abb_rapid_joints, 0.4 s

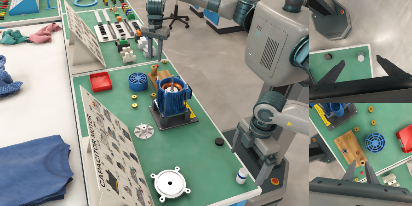R joints 98 56 -90 119 97 -93 11, 517 -287 948, 0 0 -100, 79 -61 0, 35. L joints 114 75 -113 131 94 -86 54, 427 391 911, 0 -1 -100, 0 100 -1, 126. Torso joints 634. Base. Camera 877 769 1621, -24 -71 -66, -95 32 0
T_ROB_R: MoveAbsJ [97.7,55.7,-90.1,119.2,96.9,-93.1,11.2], vmax, fine, tool0;
T_ROB_R: g_MoveTo 34.5;
T_ROB_L: MoveAbsJ [113.9,75.3,-113.4,131.1,94.4,-85.6,54.4], vmax, fine, tool0;
T_ROB_L: g_MoveTo 125.9;
Set_torso [633.5];
Set_base [0.0,0.0,0.0];

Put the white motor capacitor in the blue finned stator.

T_ROB_L: MoveAbsJ [112.9,75.4,-113.8,131.3,93.1,-84.9,54.6], vmax, fine, tool0;
Set_base [-0.1,0.2,0.0];
